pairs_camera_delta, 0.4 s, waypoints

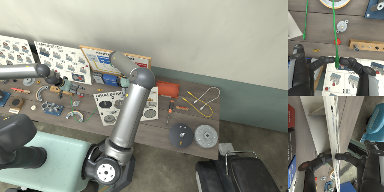R -105 -14 1050, 1 73 69, 12 68 -72, 0, tips 0 -12 128, 23 78 145, 0 5 128, -23 79 145. L -518 -45 1152, 8 26 96, -97 -18 13, 7, tips 0 16 128, 23 -89 140, 0 -9 131, -23 -77 145. Base. Camera 1208, 0 -38 -93

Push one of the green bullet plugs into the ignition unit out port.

R: position x=+10 y=+37 z=-15 rotation rx=+0.4 ry=-0.6 rz=-0.5 thumb thumb_x=+0 thumb_y=+10 thumb_z=-7 index index_x=+0 index_y=+0 index_z=+0 middle middle_x=+0 middle_y=-17 middle_z=-11 ring ring_x=+0 ring_y=+0 ring_z=+0 | L: position x=+1 y=+1 z=-1 rotation rx=+0.1 ry=-0.2 rz=+0.0 grip=-7 thumb thumb_x=+0 thumb_y=-4 thumb_z=-2 index index_x=+0 index_y=+1 index_z=+0 middle middle_x=+0 middle_y=+7 middle_z=-4 ring ring_x=+0 ring_y=+0 ring_z=+0 | base forward=+0 left=+0 turn_left=+0.0
